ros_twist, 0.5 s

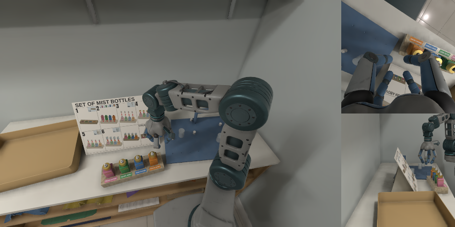R 417 131 155, 0 0 -100, 30 95 0, 46, tips 0 -32 158, 32 0 157, 0 32 157, -32 0 158. Base. Camera 20 148 717, 71 -13 -70, -18 -98 0

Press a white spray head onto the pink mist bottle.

twist: {linear: {x: 0.147, y: -0.133, z: -0.071}, angular: {x: 0.01, y: 0.00, z: -0.25}}
gripper: {position: 0.046}
thumb: {thumb_x: 0.000, thumb_y: 0.000, thumb_z: 0.000}
index: {index_x: 0.000, index_y: 0.000, index_z: 0.000}
middle: {middle_x: 0.000, middle_y: 0.000, middle_z: 0.000}
ring: {ring_x: 0.000, ring_y: 0.000, ring_z: 0.000}
cmd_vel: {linear: {x: 0.000, y: 0.000}, angular: {z: 0.000}}
